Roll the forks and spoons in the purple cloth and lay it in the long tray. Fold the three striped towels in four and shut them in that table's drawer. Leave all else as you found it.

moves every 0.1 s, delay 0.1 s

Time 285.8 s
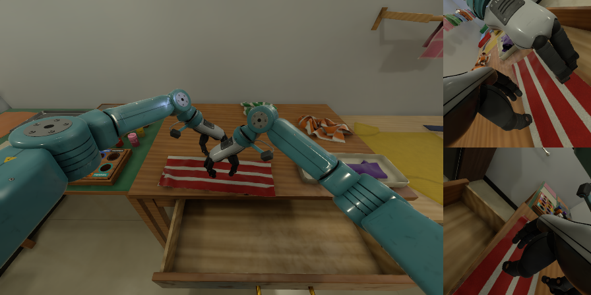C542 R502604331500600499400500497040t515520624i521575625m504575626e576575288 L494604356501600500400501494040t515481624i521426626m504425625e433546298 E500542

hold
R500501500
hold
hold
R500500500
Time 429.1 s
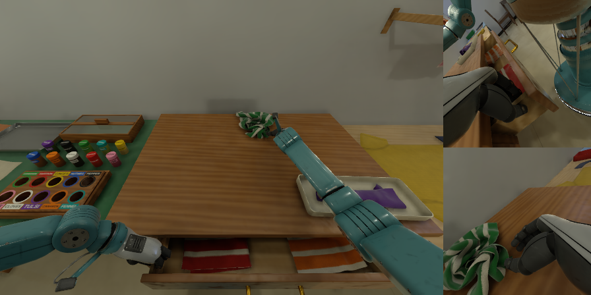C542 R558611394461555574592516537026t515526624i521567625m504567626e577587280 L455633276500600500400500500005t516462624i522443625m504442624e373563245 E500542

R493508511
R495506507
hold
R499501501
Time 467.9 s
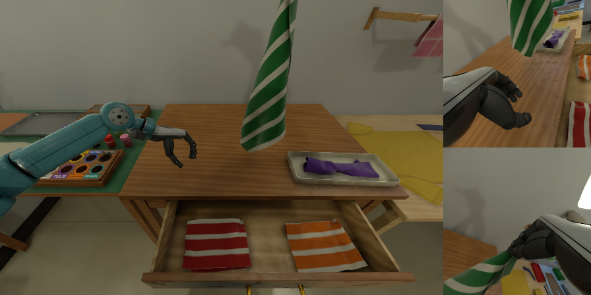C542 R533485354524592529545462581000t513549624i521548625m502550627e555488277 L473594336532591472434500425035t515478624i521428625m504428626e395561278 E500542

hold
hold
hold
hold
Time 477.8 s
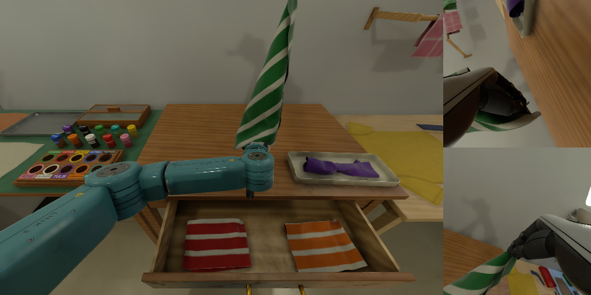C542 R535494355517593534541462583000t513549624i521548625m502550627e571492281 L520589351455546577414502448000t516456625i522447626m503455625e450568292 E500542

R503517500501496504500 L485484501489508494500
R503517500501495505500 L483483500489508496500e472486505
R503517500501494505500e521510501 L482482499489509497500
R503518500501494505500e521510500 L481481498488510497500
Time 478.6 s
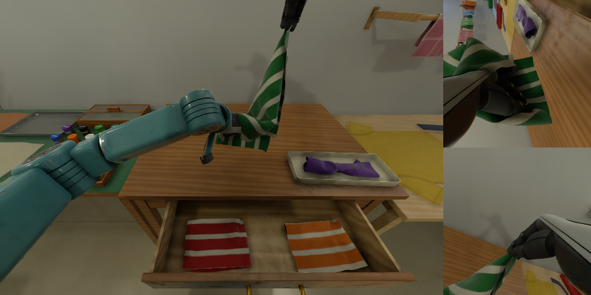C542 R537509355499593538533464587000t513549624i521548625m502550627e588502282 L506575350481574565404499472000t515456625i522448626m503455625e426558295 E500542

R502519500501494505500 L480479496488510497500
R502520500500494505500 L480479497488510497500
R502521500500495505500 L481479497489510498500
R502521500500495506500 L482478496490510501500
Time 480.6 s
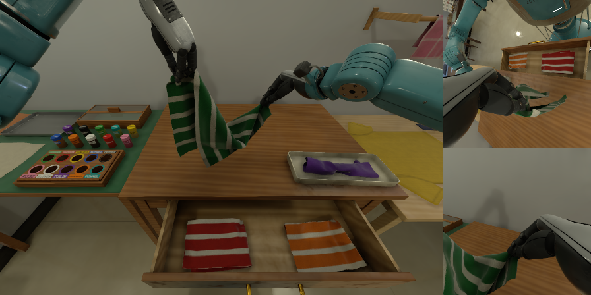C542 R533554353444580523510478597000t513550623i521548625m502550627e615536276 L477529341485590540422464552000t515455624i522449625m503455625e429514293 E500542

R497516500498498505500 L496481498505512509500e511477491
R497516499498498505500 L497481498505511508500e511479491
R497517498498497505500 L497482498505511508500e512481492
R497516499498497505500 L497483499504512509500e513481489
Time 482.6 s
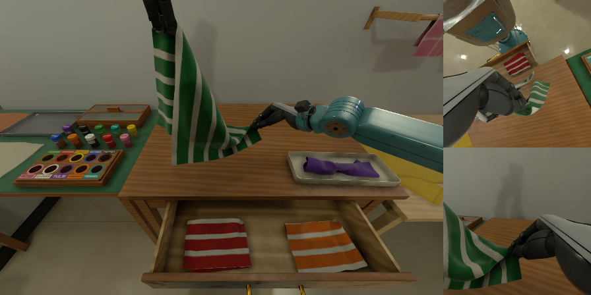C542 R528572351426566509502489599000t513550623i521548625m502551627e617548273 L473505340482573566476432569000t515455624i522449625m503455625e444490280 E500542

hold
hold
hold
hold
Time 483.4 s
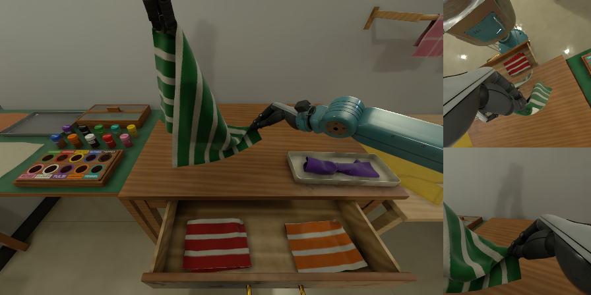C542 R528572351426566509502489599000t513550623i521548625m502551627e617548273 L473505340482573566476432569000t515455624i522449625m503455625e444490280 E500542

hold
hold
hold
hold
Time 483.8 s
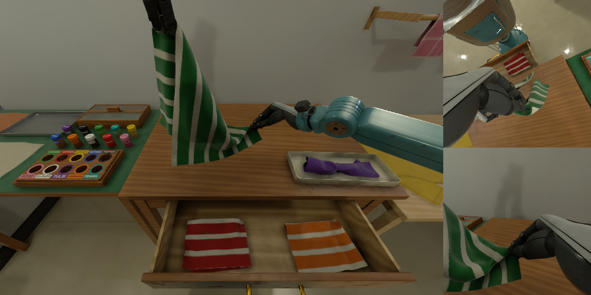C542 R528572351426566509502489599000t513550623i521548625m502551627e617548273 L473505340482573566476432569000t515455624i522449625m503455625e444490280 E500542

hold
hold
hold
hold
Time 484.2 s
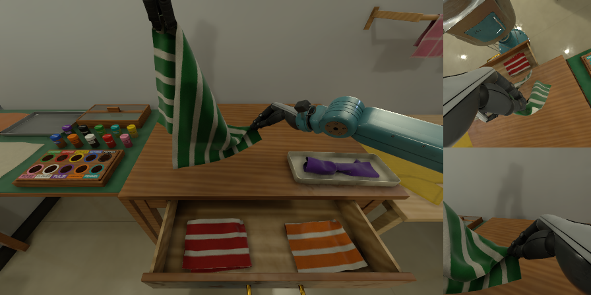C542 R528572351426566509502489599000t513550623i521548625m502551627e617548273 L473505340482573566476432569000t515455624i522449625m503455625e444490280 E500542

hold
hold
hold
hold
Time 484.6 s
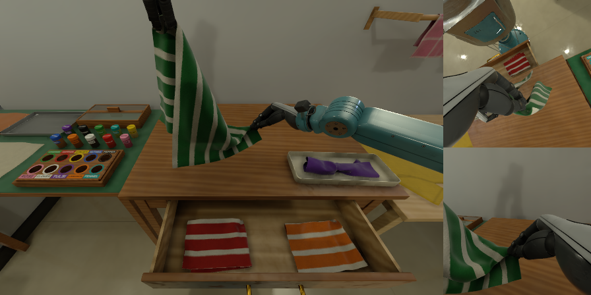C542 R528572351426566509502489599000t513550623i521548625m502551627e617548273 L473505340482573566476432569000t515455624i522449625m503455625e444490280 E500542

hold
hold
hold
hold
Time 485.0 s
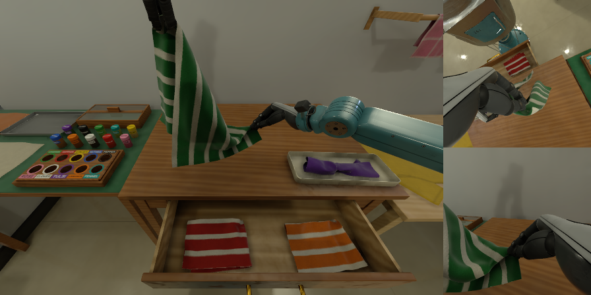C542 R528572351426566509502489599000t513550623i521548625m502551627e617548273 L473505340482573566476432569000t515455624i522449625m503455625e444490280 E500542

hold
hold
hold
hold
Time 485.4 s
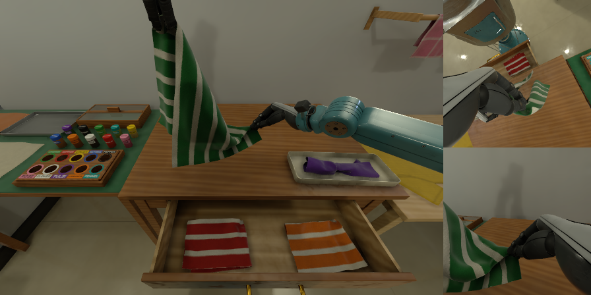C542 R528572351426566509502489599000t513550623i521548625m502551627e617548273 L473505340482573566476432569000t515455624i522449625m503455625e444490280 E500542

hold
hold
R501500499t505521489i498485492m503489493 L501500499499499498500
R503499499500501500500t504502498i500504501m502502497 L502499499498496496500
R504498498500502501500t503480501i501518501m502515499 L502499498498493494500
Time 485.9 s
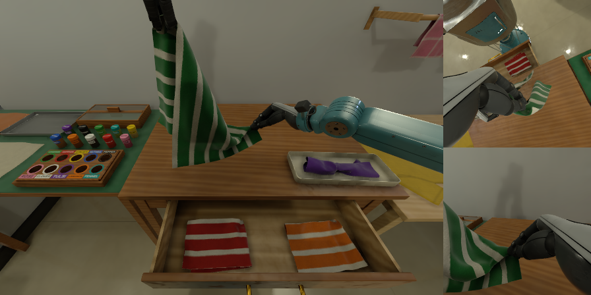C542 R528572351426566509502489599000t512550623i521548625m501551627e617548273 L474505339483574565474433569000t515455624i522449625m503455625e444490280 E500542

R506497497t503473502i501522501m502516499 L503499497497492493500
R506498496500502501500t504472502i500517500m502518499 L503498498497491492500
R506498496t501482500i499511499 L504498499496491492500
R505499495500502500500t499492500 L505498499496491492500
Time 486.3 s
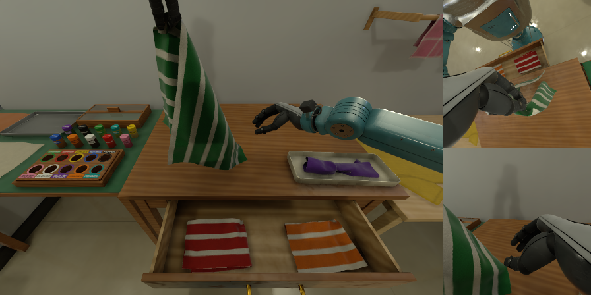C542 R530572350425565511505489599030t516525624i522569626m504570625e619548271 L475505338483578560459439568000t515455624i522449625m503455625e445491280 E500542

R505498495500502501500t499497500m500501500 L505498499497491492500
R505499495500503501500i500501500 L504498500498491492500
R504501495499504502500 L504498501499490492500
R504502494499505502500 L505498501499490492500i497520490
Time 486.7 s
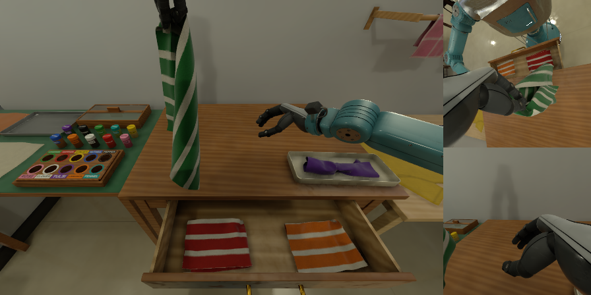C542 R532571348425565514509489599039t515520624i521573625m504573625e621548269 L477504338485582555443448563000t515455624i522448626m503455625e446491281 E500542

R505501494500505502500 L505498502499491491500
R505501493500504502500 L505498502499491491500
R504502493500504502500 L505498503499490491500
R504502493500505502500 L506498503499490492500
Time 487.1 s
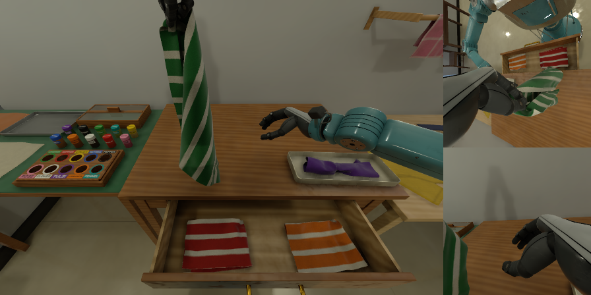C542 R534572345424562518516490598039t515520624i521573625m504573625e623550266 L479504339488585551429456555000t515455624i523449626m503455625e443492281 E500542

R504503493500505502500 L506498503500491492500
R503503493499504502500 L506498503500491491500e488499500
R503502493499504502500 L506498504499491491500e490499499
R503502493500505502500 L506497504499490491500
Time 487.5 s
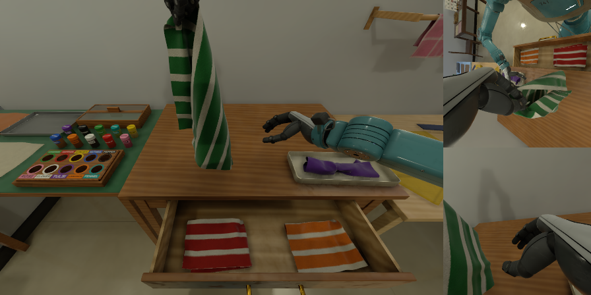C542 R536572343424560523523491597039t515520624i521573625m504573625e624552263 L482503340491587549417466544000t515455624i523449626m503455624e439492282 E500542

R503503492500505502500 L507498503499490491500
R503504492500505502500 L506498504499491491500
R502503493500504502500 L505498504499491492500
R502502493500504502500 L505498504500490492500
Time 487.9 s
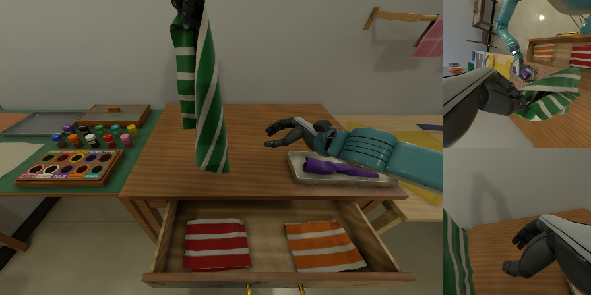C542 R537574340424558529530492595039t515520624i521573625m504573625e625554260 L485502342496588547408478533000t515455624i523449626m503456624e435493282 E500542

R502503493499504502500 L506499504500490492500
R501503493500504502500 L506499504500490493500
R502504493500505502500 L507499504500489493500
R502503493500505502500 L507498505500489493500
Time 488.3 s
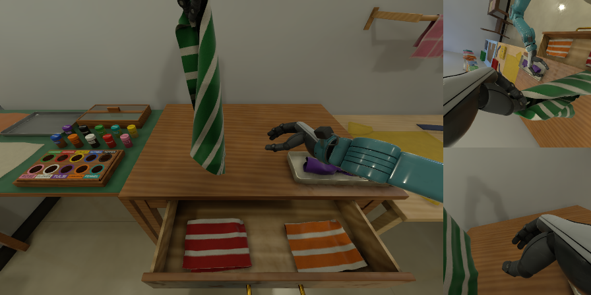C542 R538575337424556533536493593039t515520624i521573625m504573625e626556258 L487502343498589546402488518000t515455624i523449626m503456624e431494282 E500542

R501504493500504502500 L506498505500489493500
R501504493500504502500 L507499505500489493500
R501504493500504502500 L507499505500489493500
R501504493500504502500 L506498506500489493500e495497496
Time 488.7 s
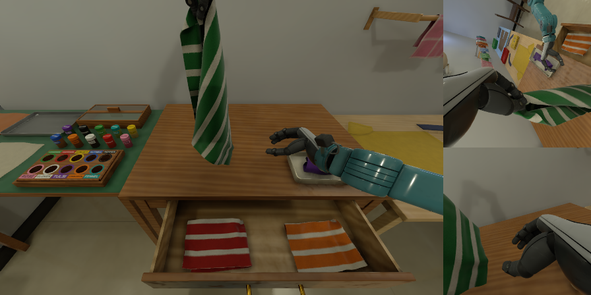C542 R539576334425553538542495590039t515520624i521573625m504573625e627558256 L491501345499589546400498502000t515455624i523448626m503456624e428494282 E500542

R501504493500504502500 L506498506500490493500
R501505493500504502500 L506499505500490494500
R500504493500504502500 L506500504500489494500
R500505494500505502500 L505499504500489493500
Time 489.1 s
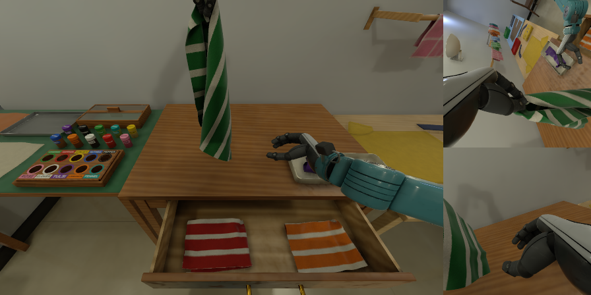C542 R539578331426551543548496588039t515520624i521573625m504573625e627560255 L493501347500589545401507486000t515454624i523448626m503456624e426493280 E500542

R499504494500504502500e498503501 L505499504500489493500
R499504494500504501500e499502501 L505500504500489494500
R500503495500504501500 L505500504501489494500
R500504494500504502500 L505499503501489494500
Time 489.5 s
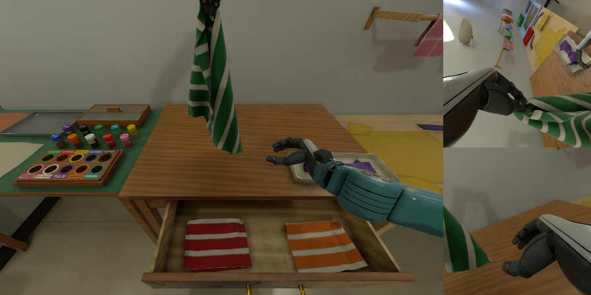C542 R539579329427549548553497585039t515520624i521573625m504573625e626561255 L495501349501589546406517470000t515454624i523449625m503456624e425492279 E500542

R500504495500504502500 L504500504501488494500
R500503495500504502500 L504500504501488495500
R500503495500504502500 L504500503500489495500
R499504496500504502500 L504500502500489494500
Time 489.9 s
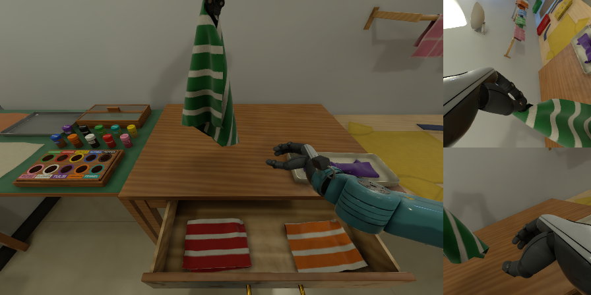C542 R539581327429547552558498581039t515520624i521573625m504573625e625564255 L497501351501588547414524455000t515454624i523448626m503456624e424490277 E500542

R499504496500504502500 L503500502501489494500e502491492
R500503497500503501500 L502500502501491496500
R500502498500502501500 L502499501500494497500
hold
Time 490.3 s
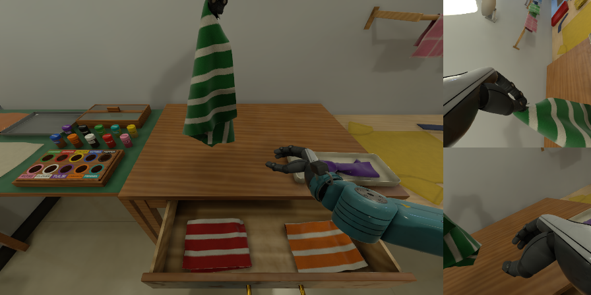C542 R539582326430545556562500578039t515520624i521573625m504573625e624566255 L498500352500588547423530444000t515454624i523448626m503456624e425487274 E500542

R500500499500501500500
R500500500
hold
hold
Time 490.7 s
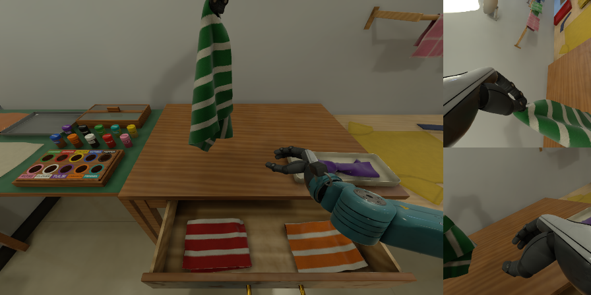C542 R539582325431545556563500577039t515520624i521573625m504573625e624567255 L498500352501588547424531443000t515454624i523448626m503456624e425487274 E500542

hold
hold
hold
hold
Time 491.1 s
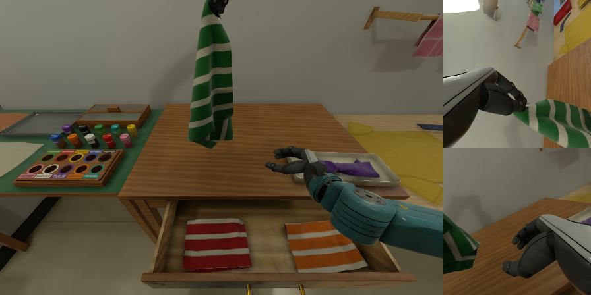C542 R539582325431545556563500578039t515520624i521573625m504573625e624567255 L498500352501588547424531443000t515454624i523448626m503456624e425487274 E500542

hold
hold
hold
hold
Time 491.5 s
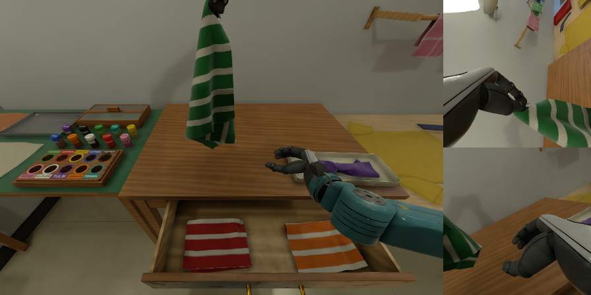C542 R539582325431545556563500578039t515520624i521573625m504573625e624567255 L498500352501588547424531443000t515454624i523448626m503456624e425487274 E500542

hold
hold
hold
hold
